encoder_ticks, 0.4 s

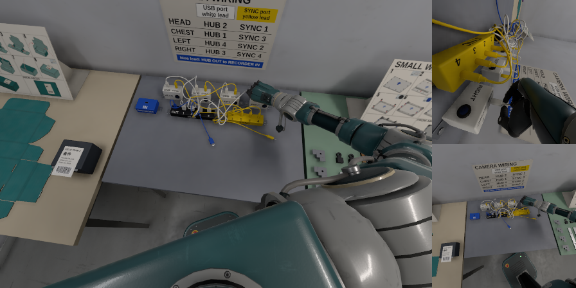R joints 14 59 -46 79 38 11 -47, 581 -367 91, 81 -32 -49, 40 91 7, 0, tips 16 36 105, 19 57 106, 7 44 68, -10 40 62, -22 40 54. Torso joints 843. Base. Head -18 65. Camera 107 -23 741, 39 -13 -91, -31 -95 0
2211,2718,1528,2951,2479,2169,1519,0,16,36,105,19,57,106,7,44,68,-10,40,62,-22,40,54,843,0,0,2048,1842,2793

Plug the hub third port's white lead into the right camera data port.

2195,2725,1548,2972,2482,2152,1510,29,16,16,108,15,86,108,6,44,76,-10,40,65,-21,40,57,842,0,0,2048,1842,2793
